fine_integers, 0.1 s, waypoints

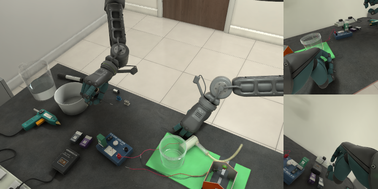R 531 -309 125, 67 0 -74, 74 1 67, 5, tips 18 32 106, 18 61 108, 6 43 74, -10 40 66. L 382 -31 -5, -1 -37 -93, -100 5 -1, 0, tips 18 -40 105, 23 -50 107, 6 -43 70, -10 -40 61. Base. Camera 902 185 740, -57 -42 -70, -53 84 -7
53103,-30866,12468,17772,18029,6890,492,1785,3242,10614,1805,6142,10753,632,4326,7438,-983,4008,6607,38227,-3087,-494,19615,-20656,3903,0,1810,-4038,10521,2342,-4973,10716,643,-4349,6961,-996,-4042,6134,0,0,0

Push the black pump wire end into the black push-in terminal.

53056,-30854,12465,17739,18031,6901,545,1800,3261,10624,1819,6189,10776,615,4342,7365,-986,4008,6559,38243,-3070,-575,19632,-20690,3899,0,1810,-4338,10421,2042,-4773,10616,643,-4349,6661,-996,-4142,5868,17,-57,0
